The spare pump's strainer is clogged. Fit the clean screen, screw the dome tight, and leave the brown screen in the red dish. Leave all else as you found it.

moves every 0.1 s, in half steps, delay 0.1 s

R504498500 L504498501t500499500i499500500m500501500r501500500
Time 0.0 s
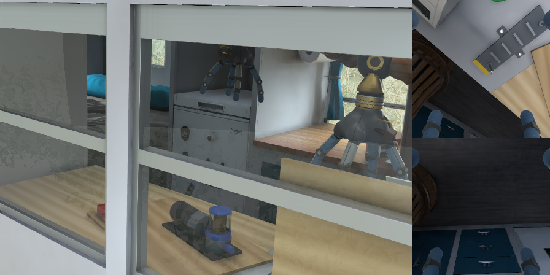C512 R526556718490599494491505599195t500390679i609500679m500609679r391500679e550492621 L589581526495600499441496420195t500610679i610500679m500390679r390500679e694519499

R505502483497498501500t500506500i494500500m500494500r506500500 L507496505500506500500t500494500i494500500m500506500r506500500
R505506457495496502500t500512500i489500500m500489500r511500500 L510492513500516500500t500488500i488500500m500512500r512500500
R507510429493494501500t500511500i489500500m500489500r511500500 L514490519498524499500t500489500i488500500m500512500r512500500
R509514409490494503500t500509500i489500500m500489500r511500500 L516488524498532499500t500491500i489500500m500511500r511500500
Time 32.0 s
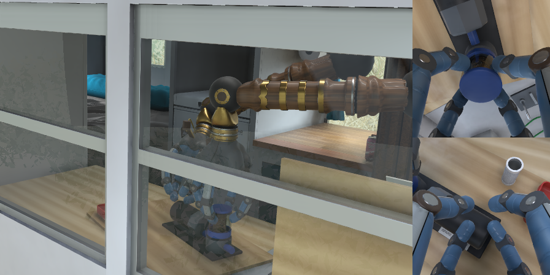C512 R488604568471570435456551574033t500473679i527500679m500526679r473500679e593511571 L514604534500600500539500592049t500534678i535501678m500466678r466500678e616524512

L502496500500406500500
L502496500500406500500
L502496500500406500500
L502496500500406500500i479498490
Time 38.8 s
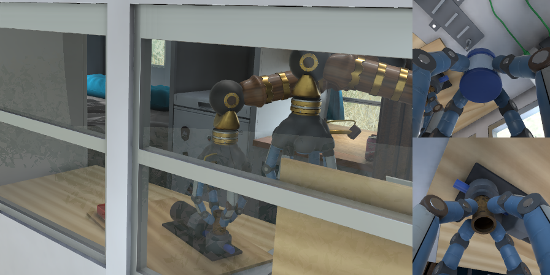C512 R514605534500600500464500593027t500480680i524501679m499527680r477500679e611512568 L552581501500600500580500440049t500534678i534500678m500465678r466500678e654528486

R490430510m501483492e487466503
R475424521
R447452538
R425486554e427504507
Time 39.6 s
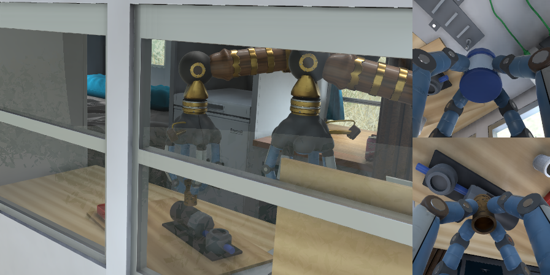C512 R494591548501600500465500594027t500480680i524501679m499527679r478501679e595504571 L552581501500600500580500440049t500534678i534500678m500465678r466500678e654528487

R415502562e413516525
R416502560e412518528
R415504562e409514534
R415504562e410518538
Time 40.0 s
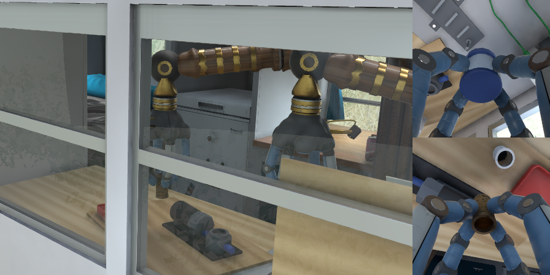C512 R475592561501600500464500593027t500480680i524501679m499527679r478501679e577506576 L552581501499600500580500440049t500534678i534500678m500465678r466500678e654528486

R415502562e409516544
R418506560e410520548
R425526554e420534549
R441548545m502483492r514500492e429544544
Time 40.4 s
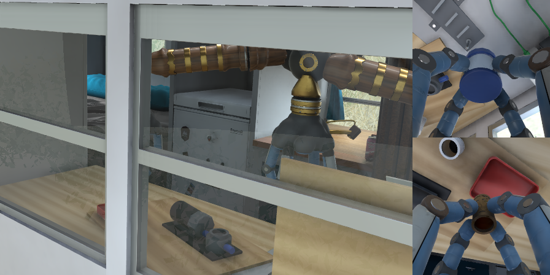C512 R456593574501600500465500593027t500480680i524501679m499527679r478501679e559509585 L552581501499600500580500440049t500534678i534500678m500465678r466500678e654528486

R466558526e455542531
R490554510e478538516
R502528502e492522507
R504508501
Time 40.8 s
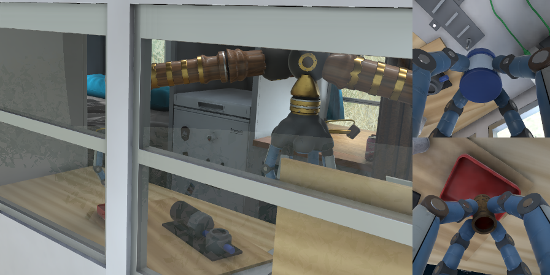C512 R447605580501600500465500593027t500480680i524500679m500527679r478501678e549516591 L552581502500600500580500440049t500534678i534500678m500465678r466500678e654528486

hold
hold
R502520502
R502540502e487528512
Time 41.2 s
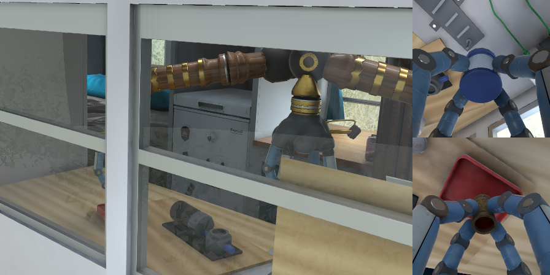C512 R447606580500600500465500593027t500480680i525500679m500527679r478501678e550517591 L552581502500600500580500440049t500534678i534500678m500465678r466500678e654528486

R502542502e485526513
R502530502e489520512
R503516503500502502500
hold
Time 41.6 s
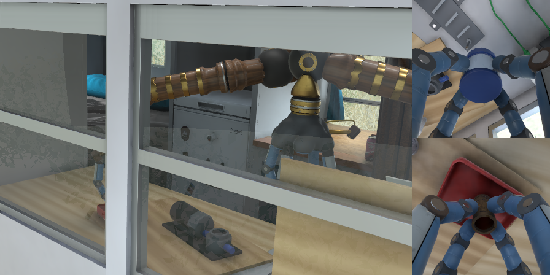C512 R447614580500600500465500594027t500480680i524500679m500527679r478501678e549521592 L552581502500600500580500440049t500534678i534500678m500465678r466500678e655527486

hold
Ri483501491r513499493
Rt500509496i487501494m501487494r510499495 Lm502520491
Rt500503498i496500498m500495498r503500498
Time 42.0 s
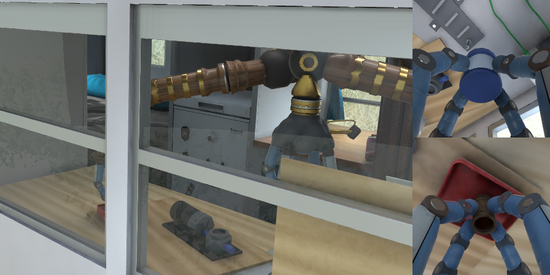C512 R447615580499600500465500594027t500480680i524500679m500527679r478501678e549521592 L552581501500600500580500440049t500534678i534500678m500465678r466500678e655527486

Rt500499500i501500500m500501500r499500500
Rt500499500i501500500r499500500
Rt500498500i502500500m500502500r499500500
R502500502t500498500i502500500m500502500r498500500
Rt500493500i505500500m500505500r494500500
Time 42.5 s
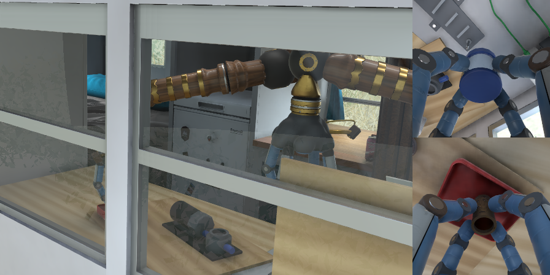C512 R447615580500600500465500594032t500478680i527500680m500529680r476501679e549521592 L552581501500600500580500440049t500534678i534500678m500465678r466500678e655527486

Rt500487499i510500499m500510499r488500500
Rt500484499i514500499m500514499r484499500
Rt500487499
Rt500493500i506500500m500505500r493499500
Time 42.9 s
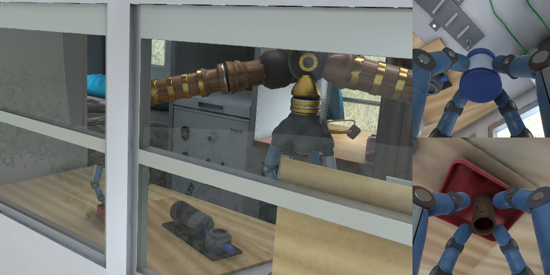C512 R447615580500600500465500594056t500464679i537500678m500540679r464500678e549521592 L552581502500600500580500440049t500534678i534500678m500465678r466500678e655527486

Rm500499500
R502494502
R502468502
R504442499
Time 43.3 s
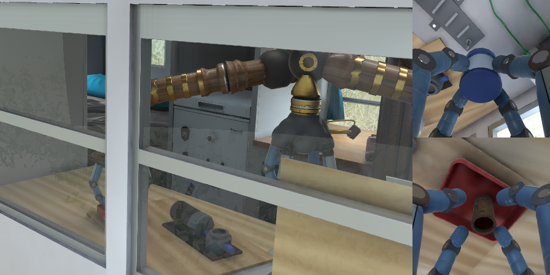C512 R447614580500600500465500594062t500459679i541500679m500541679r459500678e549521592 L552581502500600500580500440049t500534678i534500678m500465678r466500678e655527486

R513428478
R524430456e509470494 Le493500503
R533456429e512484490
R541484413e515506489
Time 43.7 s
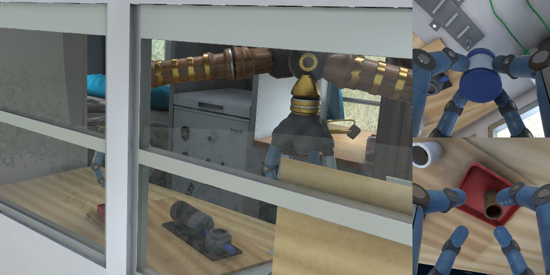C512 R450600573499600499465500594062t500459679i541500679m500541679r459500678e553514589 L552581502500600500580500440049t500534678i534500678m500465678r466500678e655527486

R545500405e516514491
R543502411e508514493
R534512436e496520499
R520524461e491524506
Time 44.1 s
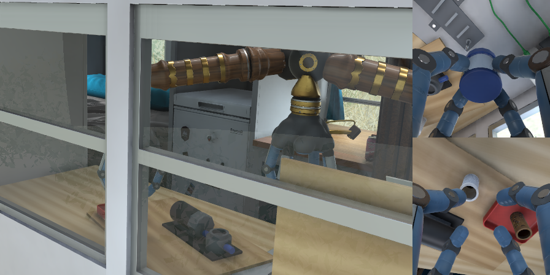C512 R459600552500600500465500594062t500459679i541500679m500541679r459500678e558514585 L552581501500600500580500440049t500534678i534500678m500465678r466500678e655527486

R509520486
hold
hold
hold
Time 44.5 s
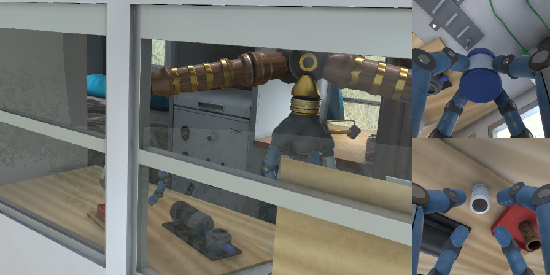C512 R461603549500600500465500594062t500459679i541500679m500541679r459500678e559516585 L552581501500600500580500440049t500534678i534500678m500465678r466500678e655527486

R502498502
hold
R502512502500498500500t500506499i496500500m500496500r504500500
R503536503t500506499
R503552503t500505500i496500500m500496500
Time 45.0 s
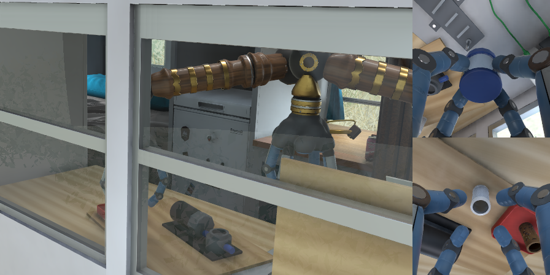C512 R461605549500600500465500594057t500462679i539500679m500539679r461500678e559517585 L552581501500600500580500440049t500534678i534500678m500465678r466500678e655527486

R503554505500500500500t500504500i496500500m500496500r504500500
R503538505t500504500i496500500m500496500r504500500
R501516504t500504500i496500500m500496500r504500500
R502500502t500504500i496500500m500496500r504500500
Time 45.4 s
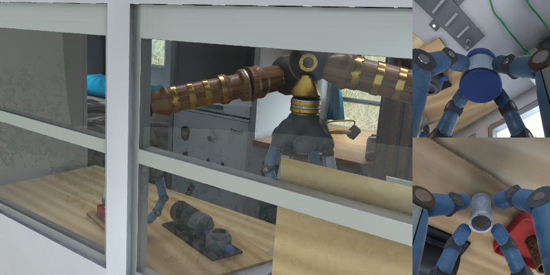C512 R461616549500600500465500594047t500468678i535500679m500534679r465500678e558524586 L552581501500600500580500440049t500534678i534500678m500465678r466500678e655527486

Rt500504500i496500500m500496500r504500500
Rt500504500i496500500m500496500r504500500
Rt500504500i495500500m500495500r504500500
Rt500504500i495500500m500495500r504500500
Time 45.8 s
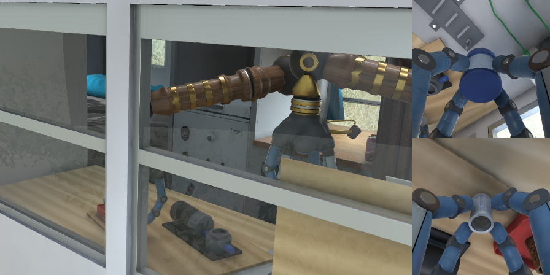C512 R462615549500600500465500593038t500472679i530500679m500530679r470500679e558524586 L552581501500600500580500440049t500534678i534500678m500465678r466500678e655527486

Rt500504500i495500500m500495500r504500500
Rt500504500i495500500m500495500r504500500
Rt500504500i495500500m500495500r505500500
Rt500499500i495500500m500500499r505500500
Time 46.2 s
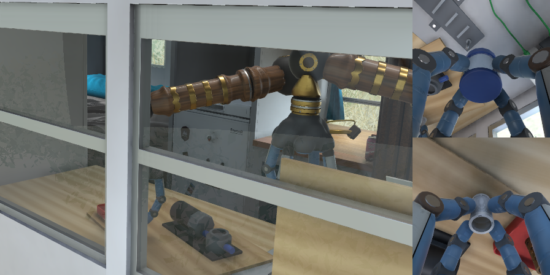C512 R461615549500600500465500593030t500476679i525500679m500526679r474500679e558524586 L552581501500600500580500440049t500534678i534500678m500465678r466500678e655527486

Rt500502499i497500499m500496498r502500499
Rt500506497i492500496m500491496r507500496
Rt500511495i487500492m500485493r512500493
Rt500511494i485499491m500484492r514501492
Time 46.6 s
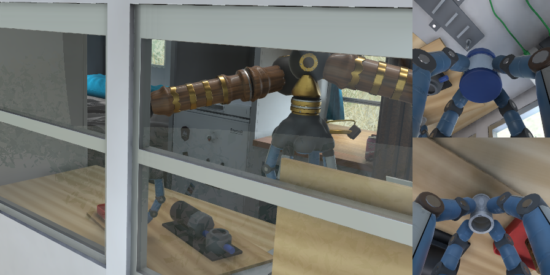C512 R461615549500600500465500593028t500477679i523500679m500525679r475499679e558524586 L552581501500600500580500440049t500534678i534500678m500465678r466500678e655527486

Rt500510495i486499493
Li480498492m501521491r519502492
R501498504
Rm501485493
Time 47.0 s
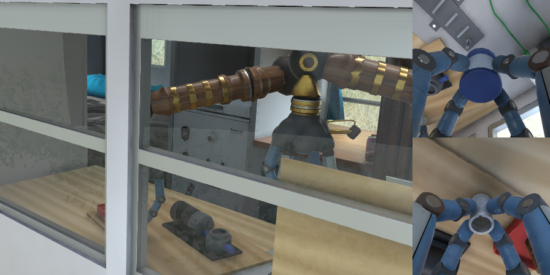C512 R461616549500600500465500593027t500477678i523501678m500524679r476500678e558524586 L552581501500600500580500440049t500534678i535500678m500465678r466500678e655527486

hold
R502494502
R503470503
R503444503e489472502
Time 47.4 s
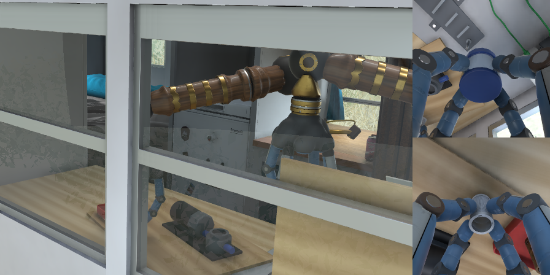C512 R461615549500600500465500594027t500477678i523500679m500524679r476500678e558524586 L552581501500600500580500440049t500534678i535500678m500466678r466500678e655527486

R502418502e493458503
R508406502e496456499
R532418494e523462487
R560438486e547464473
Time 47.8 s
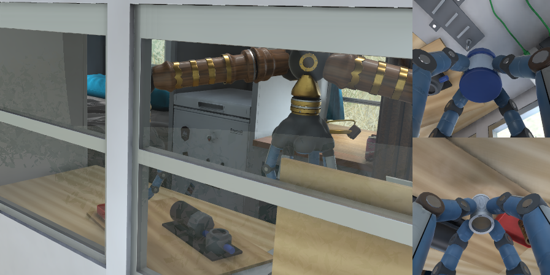C512 R463597549500600500465500594027t500477678i523500679m500524679r476500678e561514584 L552581501500600500580500440049t500534678i535500678m500466678r466500678e655526486

R584468481
R595486475
R599500476502500498500
R597500476e579500476
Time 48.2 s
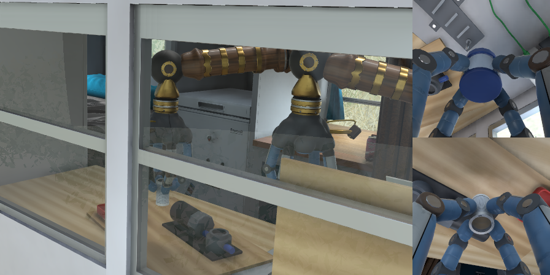C512 R481591543499600499465500594027t500477678i523500679m500524679r476500678e579507575 L552581501500600500580500440049t500534678i535500678m500466678r466500678e655527486

R597500476e578496480
R597500476e579498484
R597502478e576500488
R590508480e565504491
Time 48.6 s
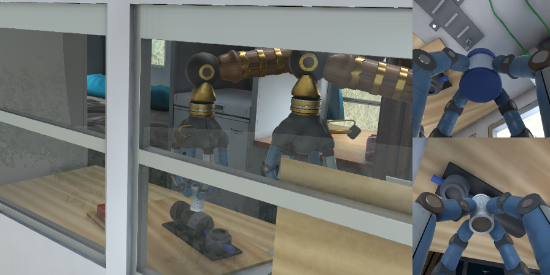C512 R503591538500600500465500594027t500477678i523500679m500524679r476500678e600505570 L552581501500600500580500440049t500534678i535500678m500466678r466500678e654526486

R562524487e538510496
R530536494
R508526500
R502508502i486499492r512500494
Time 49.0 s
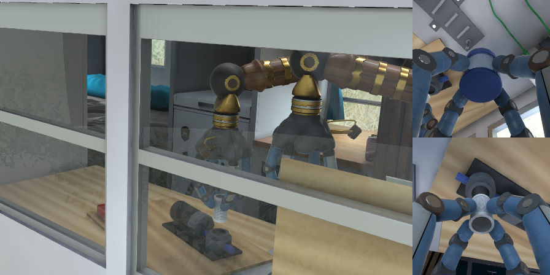C512 R514597535500600500465500593027t500477678i523500679m500524679r476500678e611506569 L552581501500600500580500440049t500534678i535500678m500466678r466500678e654527487

hold
Li480499491r518501492
hold
hold
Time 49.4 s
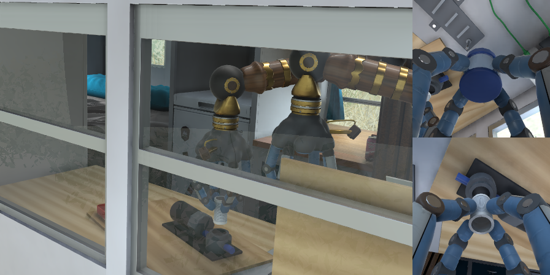C512 R514597535500600500465500593027t500477678i523500678m500524679r476500678e611507569 L552581501500600500580500440049t500534678i535500678m500466678r466500678e654527486

R500516500
R500530498
R500530500
R500522502
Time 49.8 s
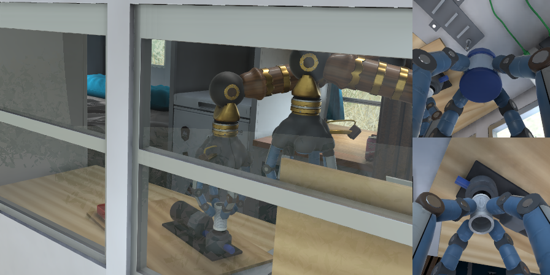C512 R514602534500600501465500594027t500477678i523500678m500524679r476500678e611509568 L552581501500600500580500440048t500534678i535500678m500466678r466500678e654527486

R499520504
R501516504
R502508502
hold
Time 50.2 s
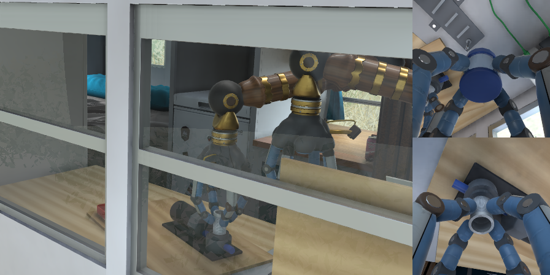C512 R514606534500600501465500594027t500477678i523500678m500524679r476500678e610512568 L552581501500600500580500440048t500534678i535500678m500466678r466500678e654527486

hold
Rt500505498i493499497m500492497r506500498
Rt500499500i499500500m500499500r501500500
Ri501500500m500501500r499500500
Rt500498500i502500500m500502500r499500500
Ri502500499m500502499r498500499
Rt500497500i503500500m500503500r497500500
Rt500494500i506500500m500505500r494500500
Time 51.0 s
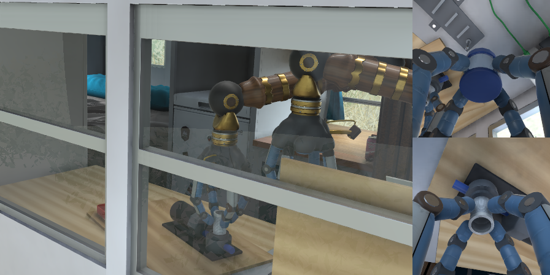C512 R514606534500600500465500593032t500475679i525500678m500527679r473499678e611512568 L552581501500600500580500440048t500534678i535500678m500466678r466500678e654527486

Rt500494500
Rr497501500
Ri502500500
R500484502e489490502
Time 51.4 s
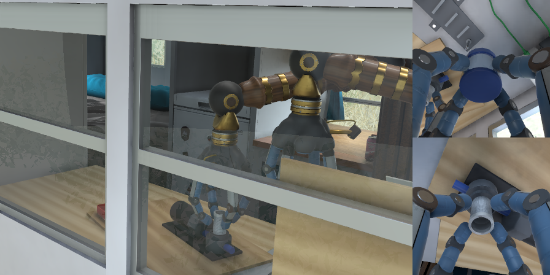C512 R514606534500600500465500593043t500469679i530500678m500531679r468500678e611512568 L552581501500600500580500440048t500534678i535500678m500466678r466500678e654527486

R500456502e494476501
R499430512498500502500e503462503 L486496507
R500420529491500504500 L463496513
R500440549482500506500 L436502521
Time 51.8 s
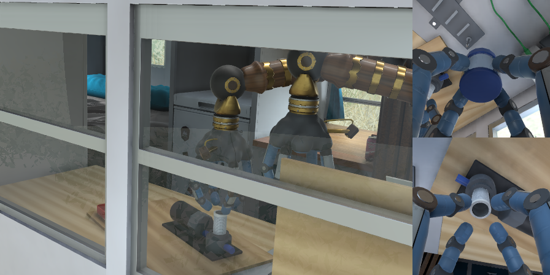C512 R514595535499600498464501593043t500469679i531500678m500531679r468500678e612506569 L550581502500600500580501440048t500534678i535500678m500466678r466500678e653526487

R496466569473500511500 L415496525i479498490
R493494582468500514500 L410500538498500500500
R488502583468500516500 L412500549
R480502575468500516500e491476502 L424500562
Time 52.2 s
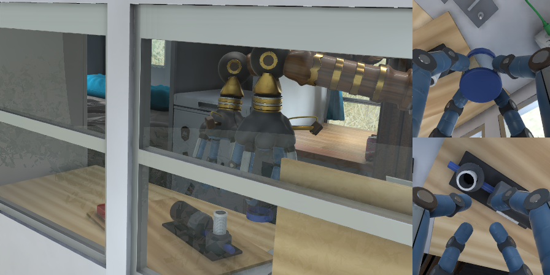C512 R512589549490597477463518591043t500469679i531500678m500531679r468500678e620496570 L532581508501600501580500440048t500534678i534500678m500466678r466500678e637524495

R470504563468500514500 L437500575
R456506554468502514500 L447500585
R441510545468502516500 L456502591e449510548
R431510536466500515500 L467508579
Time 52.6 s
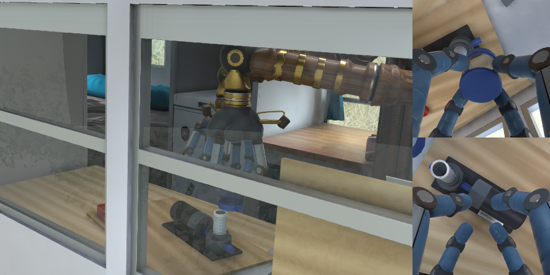C512 R504590561479586454461536585043t500469679i531500678m500531679r468500678e616493570 L518582525501600500580499440048t500534678i534500678m500466678r466500678e622522507

R428512532466500515500 L481526551
R438526524471500512500e409540507 L493526525
R460554514482500508500e427552507 L500512510
R482562508491500504500
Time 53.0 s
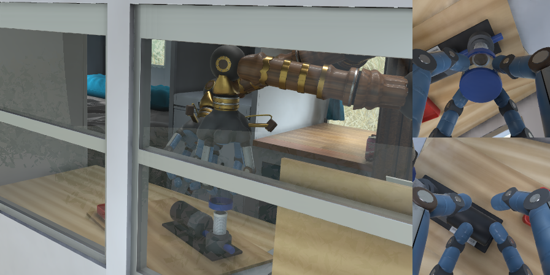C512 R489595567471572437457549575043t500469679i531500678m500531679r468500678e597499571 L514586534500600500580499440048t500534678i534500678m500466678r466500678e616525513

R497550503495500503500
R502530500
hold
R502504500r498501502
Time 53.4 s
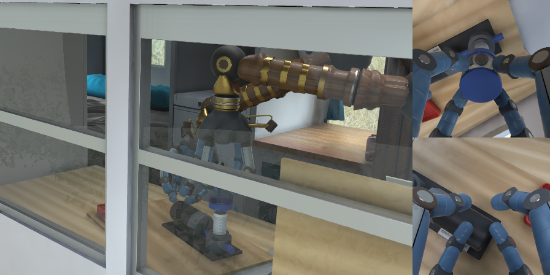C512 R487604567470569434456551574043t500469679i531500678m500531679r470499677e592508571 L514586534500600500580500440048t500534678i534500678m500466678r466500678e616525513

Rr497502502
hold
Rr495503503 L502514500
Rr494503503 L502542500
Rr494504503 L502560500
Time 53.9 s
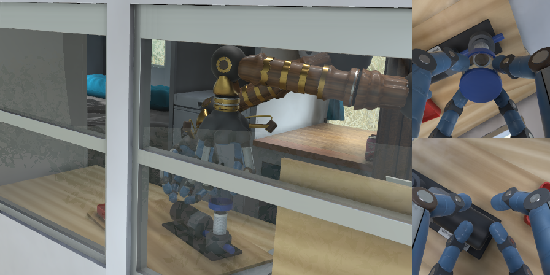C512 R488604567470569434456551574043t500469679i531500678m500531679r471498677e592508571 L514587534500600500580500440048t500534678i534500678m500466678r466500678e616526513

Rr493504503 L502564500
L502546500
Rr492505503
hold
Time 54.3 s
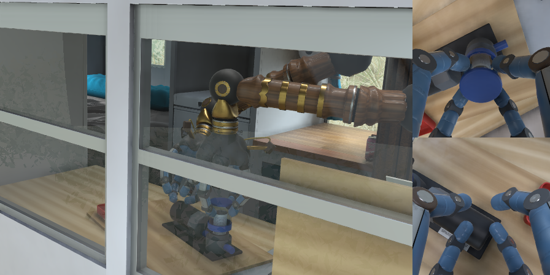C512 R488604567470569434456551574043t500469679i531500678m500531679r471498678e592508571 L514600534500600500580500440048t500534678i534500678m500466678r466500678e616532513

Rr491505504 L502498502
Rr491505504
Rr490505504
hold
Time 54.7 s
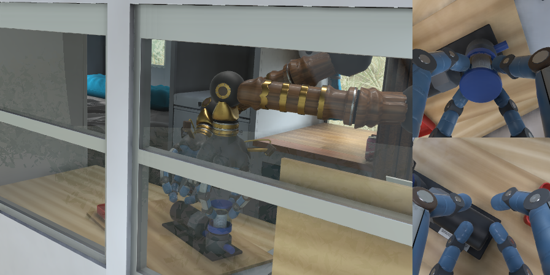C512 R488604567470569434456551574043t500469679i531500678m500531679r471499678e592508571 L514601534500600500580500440048t500534678i534500678m500466678r466500678e617532513

Rr489506504
L502500502
L502504502
Rr488506504 L502508500
L500508500
Rr487507505 L500508502
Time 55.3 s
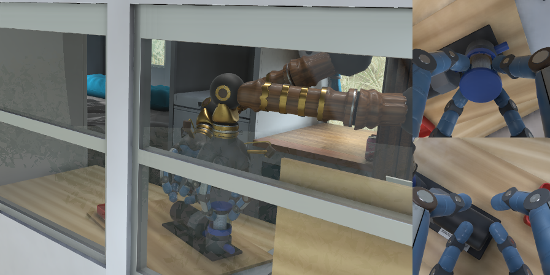C512 R487604567470569434456551574043t500469679i531500678m500531679r470499678e592508571 L514602534500600500580500440048t500534678i534500678m500466678r466500678e617533513

L502506502
Rr487507505 L502504502500502500500
Rr486507505 L502500502500514500500
L502500502500528500500
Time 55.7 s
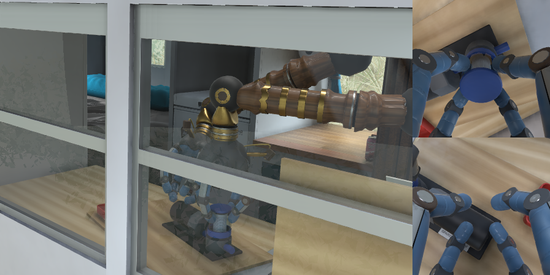C512 R487604567470569434456551574043t500469679i531500678m500531679r470500678e592508571 L514603534500600500579500439048t500534678i534500678m500466678r466500678e617533514

L502500502500546500500t501487494m501521490r518500492
Rr486507505 L502500502500562500500
Rr485507505 L502500502500578500500e494478501
L502500502500590500500
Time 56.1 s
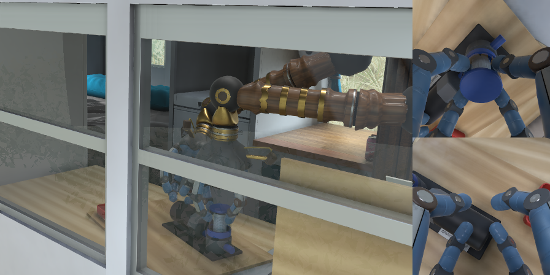C512 R487604567470569434456551574043t500469679i531500678m500531679r470500678e592508571 L514603534500600500549500413048t500534678i534500678m499466678r466500678e617532513

L502500500500594500500
L502500500500594500500
Rr484507505 L502500502498596500500
L502500502498596500500
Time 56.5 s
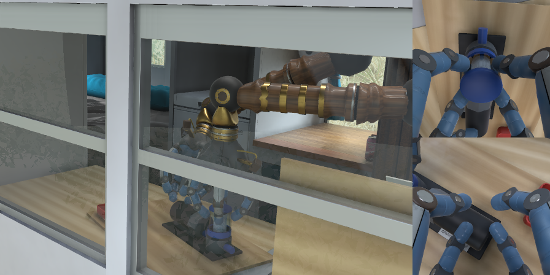C512 R487604567470569434456551574043t500469679i531500678m500531679r470500678e592508571 L514603534500600500479500402048t500534678i534500678m499466678r466500678e616528513

L502500502500594498500
Rr484508505 L502500502500594498500
Rr483508505 L502500502500594500500t501487494i480500491m502520491r518498492
L502500500500594500500
